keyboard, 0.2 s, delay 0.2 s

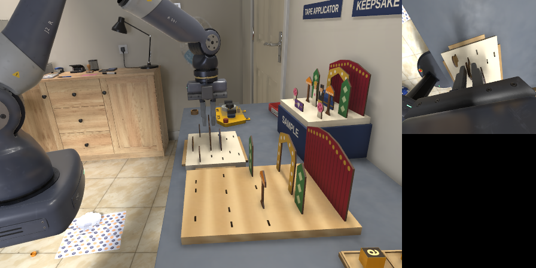R 6 267 760, 0 100 -2, 100 0 0, 14. Base. Camera 336, -2 37 93, 100 7 0

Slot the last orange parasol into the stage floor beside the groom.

> r23 s3
